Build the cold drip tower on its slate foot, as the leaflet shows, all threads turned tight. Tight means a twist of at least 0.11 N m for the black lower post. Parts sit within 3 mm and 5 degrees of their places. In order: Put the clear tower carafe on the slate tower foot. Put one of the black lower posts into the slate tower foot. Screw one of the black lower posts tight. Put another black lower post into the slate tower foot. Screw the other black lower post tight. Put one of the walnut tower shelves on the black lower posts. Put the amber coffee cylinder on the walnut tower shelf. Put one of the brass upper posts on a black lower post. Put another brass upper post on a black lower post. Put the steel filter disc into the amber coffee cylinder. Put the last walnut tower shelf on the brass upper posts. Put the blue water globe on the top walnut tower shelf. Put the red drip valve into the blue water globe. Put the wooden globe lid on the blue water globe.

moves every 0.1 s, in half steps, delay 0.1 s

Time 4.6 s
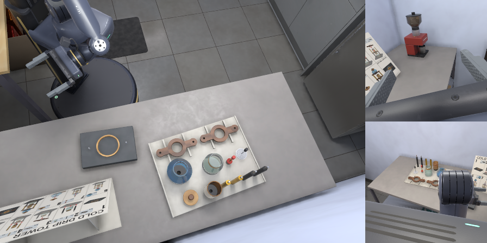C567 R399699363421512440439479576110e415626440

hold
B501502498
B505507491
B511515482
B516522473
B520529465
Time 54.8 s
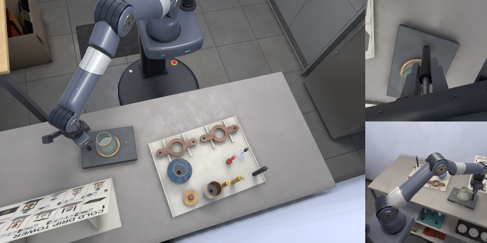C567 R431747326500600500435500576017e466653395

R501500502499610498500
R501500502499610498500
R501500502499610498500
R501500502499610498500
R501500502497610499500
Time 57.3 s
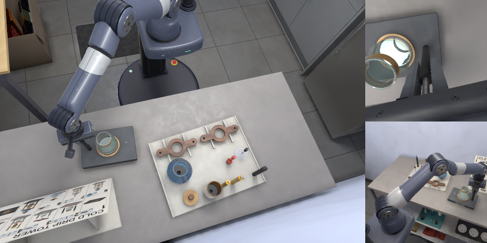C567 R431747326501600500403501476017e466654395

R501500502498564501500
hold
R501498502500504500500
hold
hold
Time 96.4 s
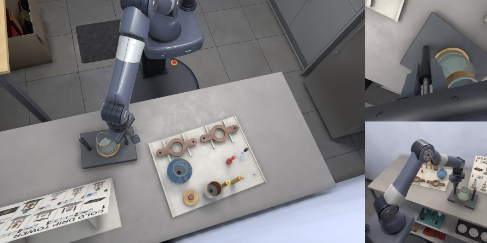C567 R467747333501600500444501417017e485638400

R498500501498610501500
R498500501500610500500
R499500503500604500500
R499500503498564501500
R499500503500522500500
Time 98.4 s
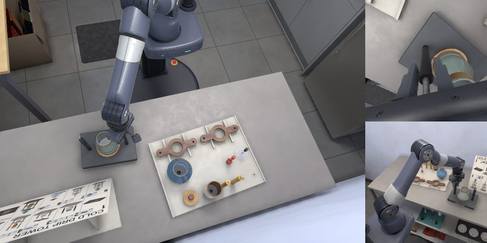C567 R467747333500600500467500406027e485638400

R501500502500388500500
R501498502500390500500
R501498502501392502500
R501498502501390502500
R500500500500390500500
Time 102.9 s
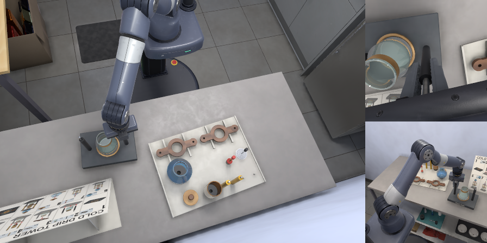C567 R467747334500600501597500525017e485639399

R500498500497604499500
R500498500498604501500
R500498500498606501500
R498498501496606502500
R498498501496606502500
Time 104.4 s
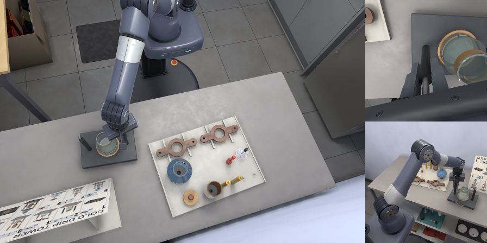C567 R467747334500600500410500457017e485638400

hold
R500498500498504501500
hold
R500498500500502500520
hold
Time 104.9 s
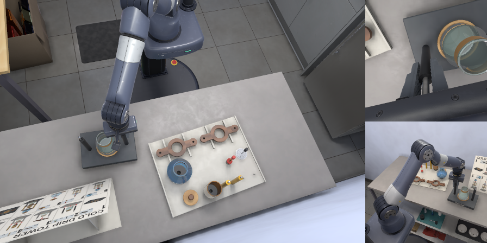C567 R467747334500600500404500474017e485638400

hold
hold
hold
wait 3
R501496502
R501480502
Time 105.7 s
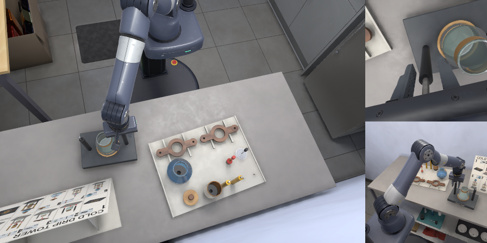C567 R467747333500600500403500474037e485638400

R499462503
R499452503
R499448503
R500446500
R500444500
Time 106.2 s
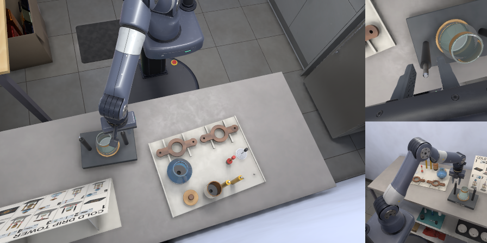C567 R467736333500600500403500474037e486634403

R501440502
R502438504500498500500
R511440503497492499500
R522446504495486496500
R536482504495480494500
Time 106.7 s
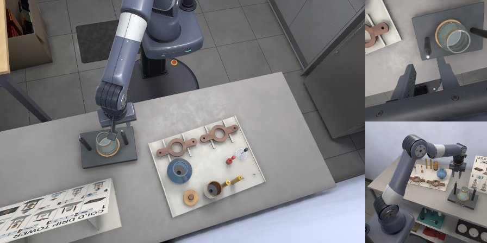C567 R469720333501600499404500471037e487629409

R545520504494474492500
R549538504494472492500
R548538504494472492500
R546538505493472490500
R548540504491470491500
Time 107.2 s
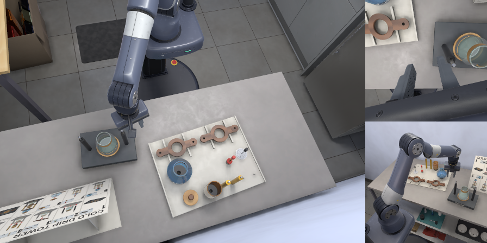C567 R481726334509599494415505448037e490627411

R548540504491472491500
R548538504494472492500
R548538504494472492500
R548538504491472491500
R548538506491472491500
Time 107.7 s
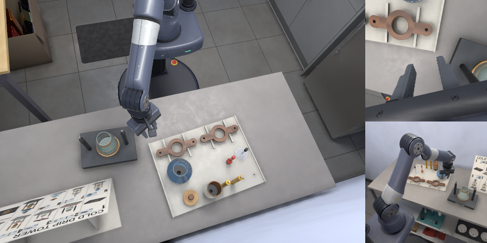C567 R494737335519598491432506427037e493629408

R547538507493472490500
R546538505493472490500
R548538504492472493500
R548538506492472493500
R547536507493472490500
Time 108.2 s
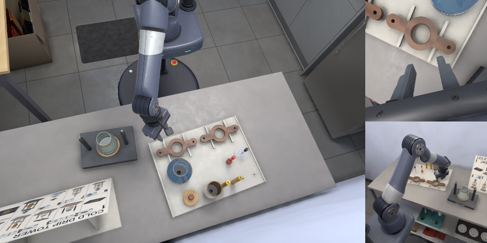C567 R507748336529595490455505411037e496633403

R547536507493472490500
R544534506494474492500
R537530506495478494500
R527522504495482494500
R520516503495488496500
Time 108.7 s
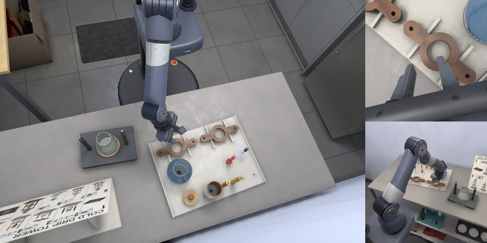C567 R519758338538592493478502403037e499638397

R516512505496490497500
R511506503
hold
hold
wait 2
R502514504
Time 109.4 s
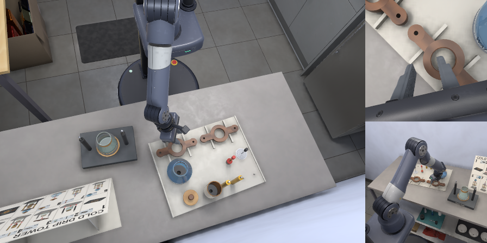C567 R522760338540591493483500401037e500640396

R505532502
R505540502
R503540501
R498534501
R498524501
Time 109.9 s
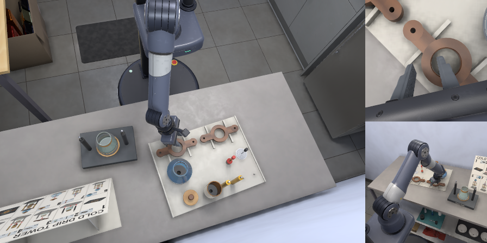C567 R523769338540592493483500401037e500645392

R499512503
hold
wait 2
R498498501500500500463
hold
hold
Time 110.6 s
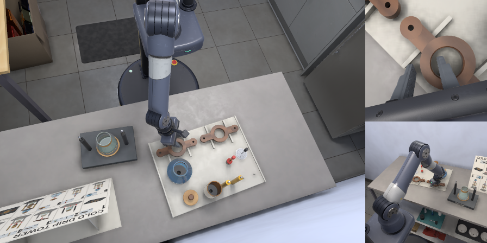C567 R523771338540591493483500401036e500648390

hold
hold
hold
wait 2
R501480502
R501458502
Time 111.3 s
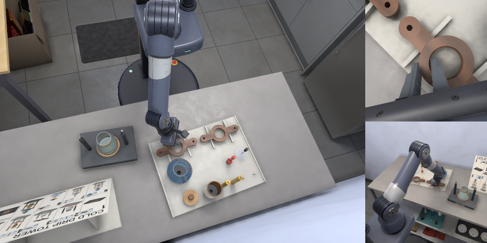C567 R523771338540591493483500401018e500648390

R499432503
R499416503
R496404502
R489400501
R470402500500502500500
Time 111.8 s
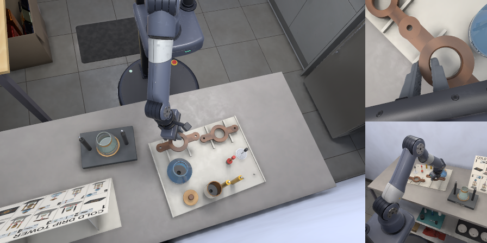C567 R522750338540592493483500401018e500636399

R450412499
R428430497502504499500
R412448496502506499500
R402462495500508500500
R401470496500508500500
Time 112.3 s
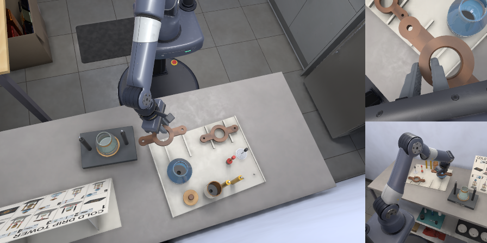C567 R504731337540591492479500402018e494628409

R399472497500508500500
R398472495500508500500
R398472495500508500500
R399472497499506503500
R403474497499506503500
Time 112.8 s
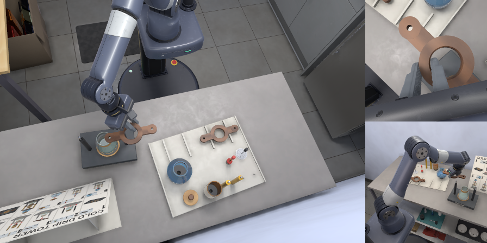C567 R477723335540591489472501404018e482629411

R412480496500506500500
R431496498500506500500
R454514499
R477526499
R491526500
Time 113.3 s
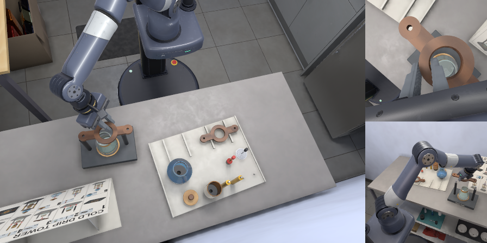C567 R458722334539591487468500405018e473633410

R498516501
hold
hold
hold
R485504510500502500500
R472508515
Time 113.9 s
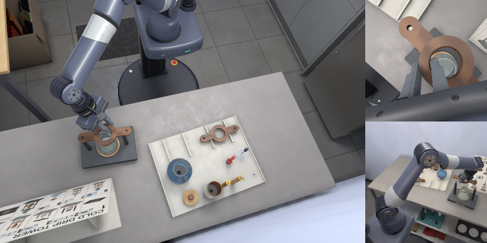C567 R457726334538591487468500405018e471635409

R473516514
R486520507
R496520505
R499520503
R501526502
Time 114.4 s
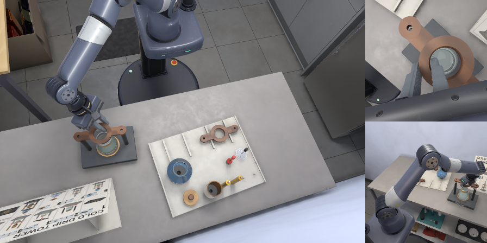C567 R452730336538591487467500406018e468637408

R500534500
R500532500
R501522502
R501510502
hold
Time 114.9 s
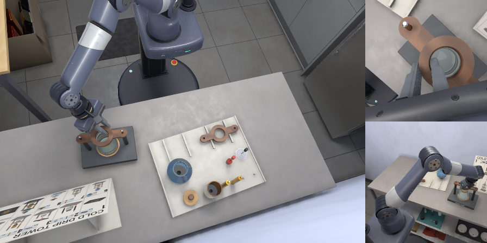C567 R452738336538591487467500406018e467640406

hold
R501502502503500501517
hold
R500502500500500500500
hold
R501498502
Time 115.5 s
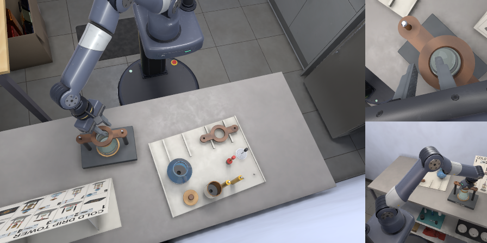C567 R452738336538592487467501406035e467640406

hold
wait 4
R501490502
R501472502
R501462502
R501464502
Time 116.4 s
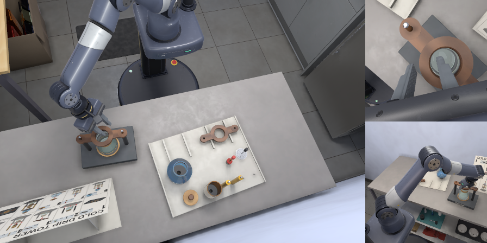C567 R452736336538591487467500406035e467639407

R501472502
hold
hold
hold
R509486500500500500540
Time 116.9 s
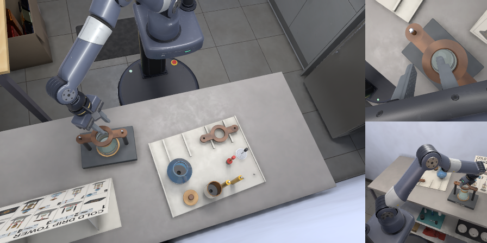C567 R452730336538592487467500406035e468637408

R523476497500500500540
R551484494500500500540
R578500489499502498532
R594508485
R600510484499500498500
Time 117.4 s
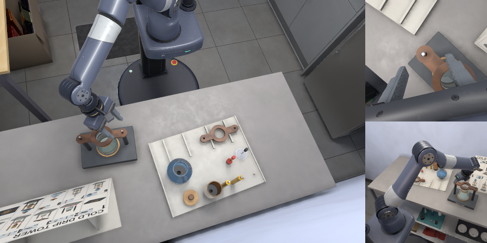C567 R465728334539591487466500406068e474634409

R602510483498500496500
R601510481
R601512477499502498500
R599512473499502498500
R592512470498500496500
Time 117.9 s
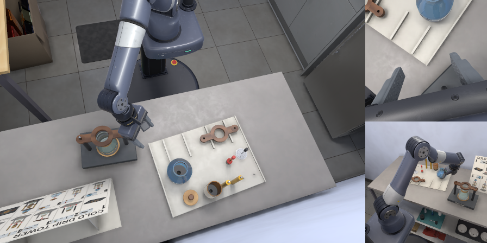C567 R493731328540591486466501406078e486632406

R585512464498500496500
R579512461
R576512460
R573512457499502498500
R570510452498502496500
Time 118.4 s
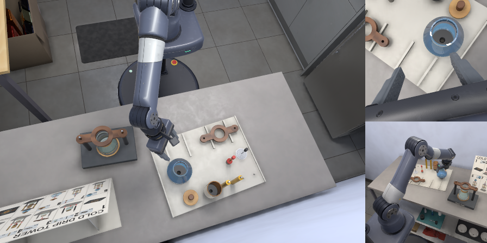C567 R515735318541590486466501406078e496637399

R566510449
R565512448
R565512448497500499500
R565512448
R565512448498502496500
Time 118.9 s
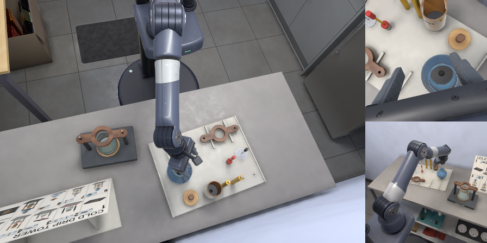C567 R534739303542589485465500406078e505648390

R562512447
R562512450
R559510453
R549508461
R538506469497500499500
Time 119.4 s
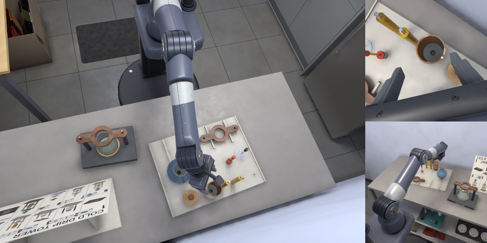C567 R551743289543589484464501407078e513666380

R528504476
R522504482
R513502491499500498500
hold
hold
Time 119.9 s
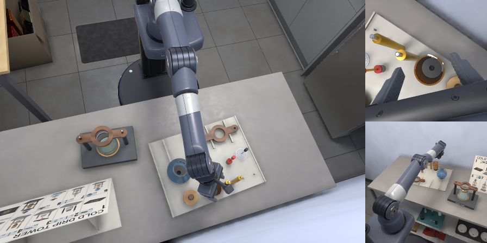C567 R557744284544588484464500407078e517681377

hold
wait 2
R498498501
R496498502
R496498502
hold
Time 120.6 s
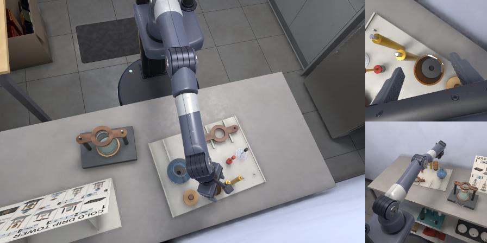C567 R557744284544588483464500407078e517681377

hold
R502512504
R502526504
R502540504
R501546502
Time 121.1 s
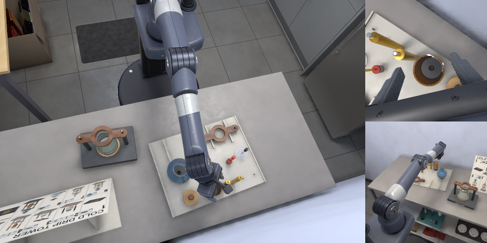C567 R557747284544588484464500407078e517682376

R499544503
R499534503
R498524501
R499520503
R499510503
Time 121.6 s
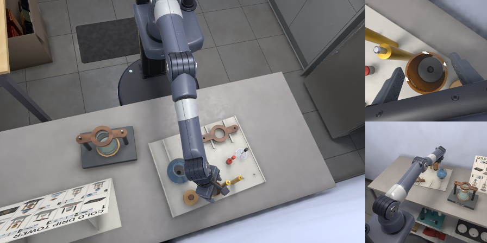C567 R557758284544588483464500407078e517687376

hold
R498498501
hold
hold
R499498503500500500460
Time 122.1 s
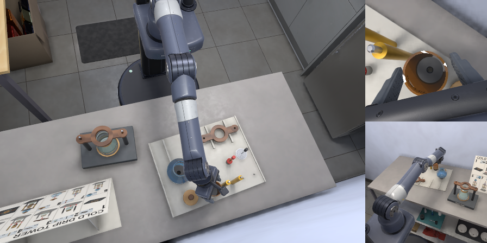C567 R557759284544588483464500407078e517688375

R499498503500500500460
R499498503500500500460
R498498501500500500460
R498498501500500500490
R499498503500500500490
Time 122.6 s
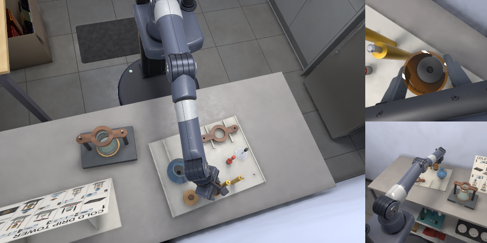C567 R557759284544588484464500407057e517688375

R499498503499500498490
hold
hold
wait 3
R499478503
R499454503
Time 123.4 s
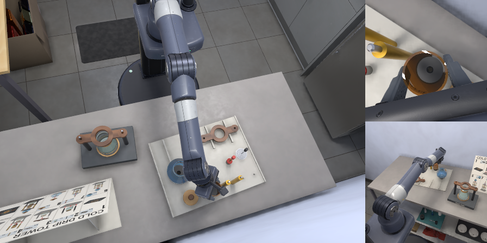C567 R557759284544588483464500407057e517688375

R498426505
R496410509501502502500
R482398514500506500500
R466402520500510500500
R438422528500520500500
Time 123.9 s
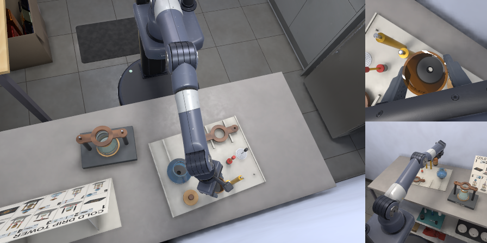C567 R556740286544588482462500407057e516673379

R417444535500528500500
R403462539500532500500
R400472541500534500500
R399478540500534500500
R397476540500534500500
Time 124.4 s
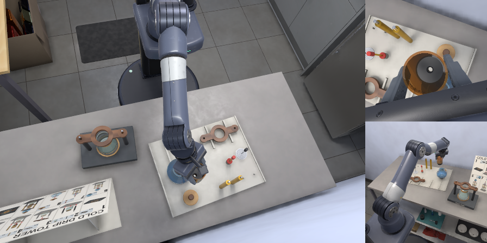C567 R534726295538588471440500420057e506646391

R397476540503534501500
R399476540501532502500
R397478540500532500500
R397476540500534500500
R397476540500534500500
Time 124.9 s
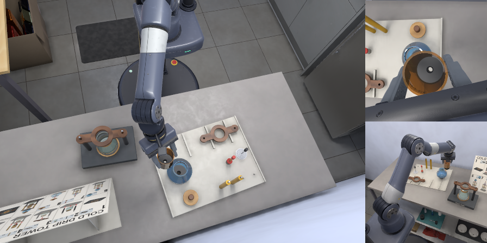C567 R506720305527588461418500443057e496632404

R398476542500534500500
R398476542500534500500
R396476543501534502500
R397476540501534502500
R395476541500534500500
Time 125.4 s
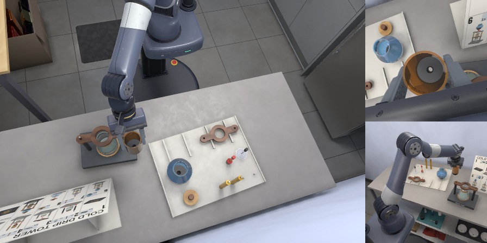C567 R478714316514588455404500472057e489624416

R400478541500534500500
R408482539500532500500
R428498531500524500500
R450516522500516500500
R474526511501510502500
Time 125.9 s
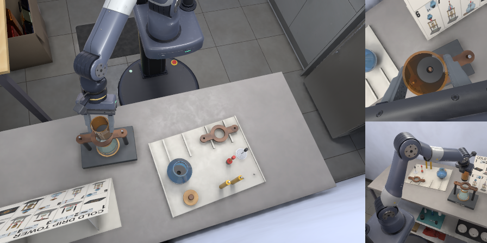C567 R452710326500588452400501501057e483621423

R489528506
R498518501
hold
hold
hold
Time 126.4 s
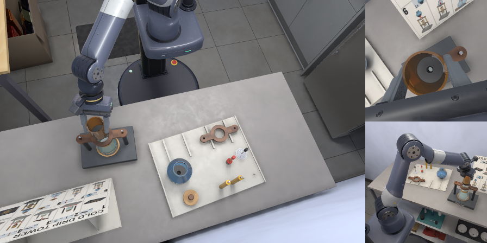C567 R449715327498588453400500505057e482622422

hold
R504498503
hold
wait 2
R500510500
R500522500
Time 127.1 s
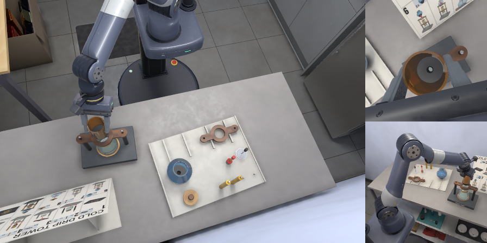C567 R449715327498588453400500505057e482622422

R500524500
R498518501502500499500
R499516503
R501516502
R501518502
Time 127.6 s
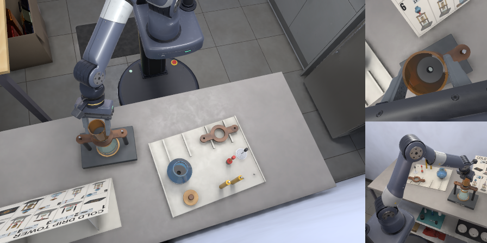C567 R449721327498589454400501505057e480624419

R501518502
hold
hold
R501498502
hold
R501500502500500500516
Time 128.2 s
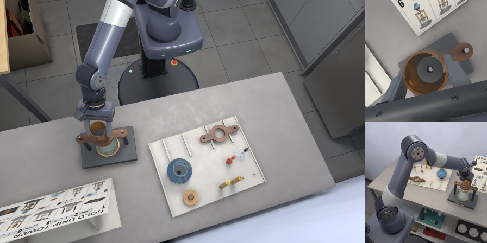C567 R449725327498589454400500505057e480625418

hold
hold
hold
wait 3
R498498501
R498496501
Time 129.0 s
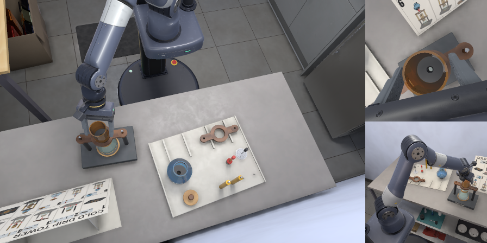C567 R449725327498589454400500505073e480625418

R501480502
R501462502
R501450502
R501446502
R506438499
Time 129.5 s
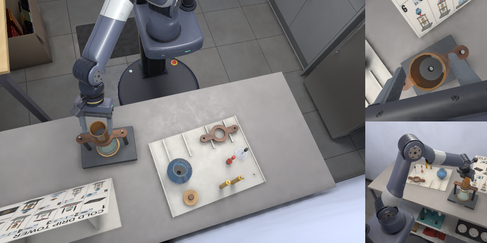C567 R449717327498589454400500505073e481623420

R516438496500496500500
R543462487500490500500
R571494476500484500500
R584514472500482500500
R587520472499480498500
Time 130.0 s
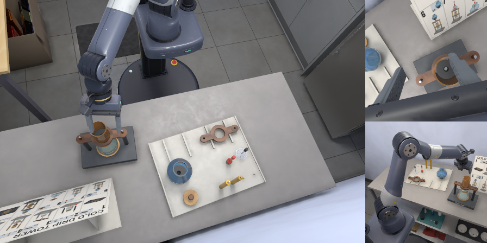C567 R460708323502589454400500496073e486620423

R585518473497480499500
R585518473500482500500
R584520474500482500500
R584520472500480500500
R585518473499480498500
